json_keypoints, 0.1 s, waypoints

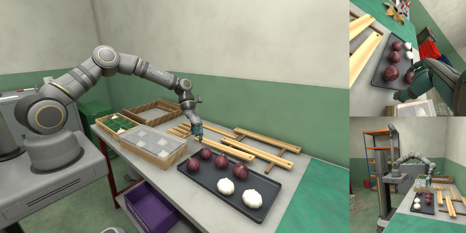R 509 -207 860, 1 -2 -100, -44 -90 1, 40, tips 13 3 105, 13 75 106, 5 36 62. Base. Camera 43 -596 1204, 62 69 -38, 73 -68 -4
{"arm": {"points": [508.2, -205.1, 980.4, 522.6, -180.1, 860.1, 496.2, -234.4, 860.8], "thumb": [13.0, 2.9, 104.5], "index": [13.0, 75.4, 105.6], "middle": [5.1, 36.3, 61.9]}, "base": [0.0, 0.0, 0.000]}

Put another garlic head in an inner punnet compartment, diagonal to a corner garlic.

{"arm": {"points": [488.9, -270.1, 980.4, 507.8, -246.1, 860.3, 472.9, -297.0, 860.5], "thumb": [12.2, 2.4, 104.5], "index": [12.1, 75.9, 105.5], "middle": [5.2, 36.4, 62.1]}, "base": [0.3, -0.3, 0.000]}
